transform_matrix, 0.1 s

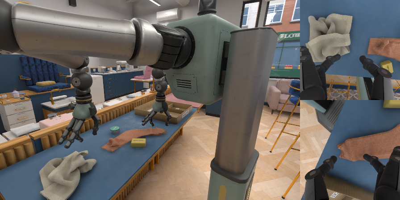R 319 -51 57, 1 1 -100, 65 76 1, 68, tips 0 -44 145, 23 102 129, 0 42 146, -23 102 129. L 365 366 127, 1 2 -100, 23 -97 -2, 49, tips 0 34 145, 23 -101 131, 0 -32 147, -23 -101 131. Base. Camera -222 574 437, 68 -68 -27, -71 -71 0
right matrix: -0.756 0.654 0.007 0.319 0.654 0.756 0.009 -0.051 0.001 0.011 -1.000 0.057; gripper: 0.068; thumb: 0.000 -0.044 0.145; index: 0.023 0.102 0.129; middle: 0.000 0.042 0.146; ring: -0.023 0.102 0.129
left matrix: 0.972 0.235 0.008 0.365 0.235 -0.972 0.018 0.366 0.012 -0.016 -1.000 0.127; gripper: 0.049; thumb: 0.000 0.034 0.145; index: 0.023 -0.101 0.131; middle: 0.000 -0.032 0.147; ring: -0.023 -0.101 0.131
base: 0.000 0.000 0.000

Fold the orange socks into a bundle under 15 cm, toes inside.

right matrix: -0.757 0.654 0.007 0.319 0.654 0.757 0.009 -0.050 0.001 0.012 -1.000 0.049; thumb: 0.000 -0.045 0.144; index: 0.023 0.102 0.130; ring: -0.023 0.102 0.130
left index: 0.023 -0.103 0.128; ring: -0.023 -0.103 0.129
